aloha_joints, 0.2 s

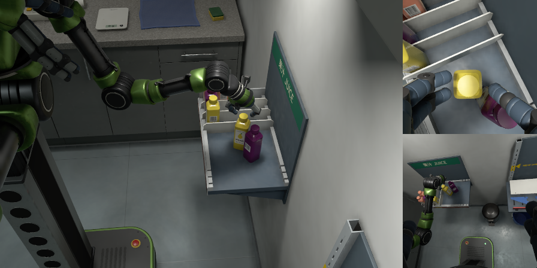R joints 89 90 139 -26 74 -24, 218 -250 1704, 63 20 -75, 11 -98 -17, 126, tips 0 -75 146, 12 74 147, -12 74 147. L joints -13 15 98 -7 -68 153, 641 160 1109, 21 36 -91, 86 -51 0, 43, tips 0 31 146, 12 -30 147, -12 -29 147. Torso joints 823. Base. Camera 400 -858 2090, 6 68 -73, 100 -9 0
[-0.227, 0.260, 1.713, -0.124, -1.179, 2.673, 0.34, 0.000, 0.031, 0.146, 0.012, -0.030, 0.147, -0.012, -0.029, 0.147, 1.554, 1.579, 2.419, -0.459, 1.284, -0.424, 1.00, 0.000, -0.075, 0.146, 0.012, 0.074, 0.147, -0.012, 0.074, 0.147, 0.823, 0.000, 0.000, 0.000]

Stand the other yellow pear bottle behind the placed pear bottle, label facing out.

[-0.224, 0.246, 1.677, -0.124, -1.129, 2.677, 0.34, 0.000, 0.031, 0.145, 0.012, -0.030, 0.146, -0.012, -0.029, 0.147, 1.556, 1.580, 2.419, -0.457, 1.282, -0.425, 1.00, 0.000, -0.075, 0.146, 0.012, 0.074, 0.147, -0.012, 0.074, 0.147, 0.823, 0.000, 0.000, 0.000]
